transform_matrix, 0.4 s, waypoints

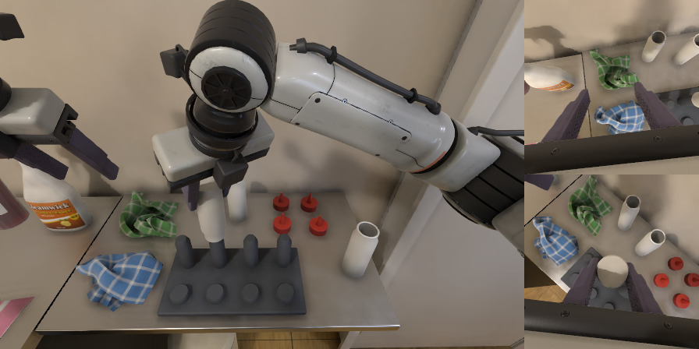R 456 91 1111, 39 27 -88, 57 -82 0, 45. L 483 298 1141, 47 0 -88, 0 -100 0, 76. Base. Head 0 37. Camera 157 0 1380, 80 0 -60, 0 -100 0
right matrix: 0.725 0.570 0.387 0.456 0.503 -0.822 0.268 0.091 0.471 0.000 -0.882 1.111; gripper: 0.045
left matrix: 0.883 -0.003 0.469 0.483 -0.004 -1.000 0.001 0.298 0.469 -0.003 -0.883 1.141; gripper: 0.076
base: 0.000 0.000 0.000
head: 0.001 0.648

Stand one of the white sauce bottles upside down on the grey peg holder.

right matrix: 0.725 0.570 0.388 0.456 0.503 -0.822 0.268 0.091 0.471 0.000 -0.882 1.102; gripper: 0.039
left matrix: 0.883 -0.003 0.469 0.483 -0.004 -1.000 0.001 0.297 0.469 -0.003 -0.883 1.142; gripper: 0.077
